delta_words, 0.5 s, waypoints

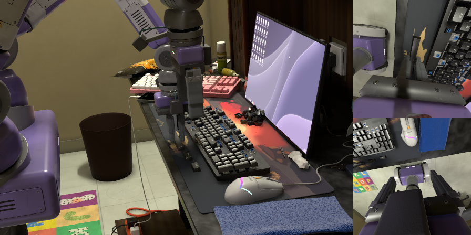R -3 382 1118, 0 100 0, 19 0 -98, 94. L -48 589 1456, 0 100 0, 98 0 19, 15. Camera 608, -3 35 94, 100 8 0

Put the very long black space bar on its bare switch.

L right 7 up 38 away 6 close 4
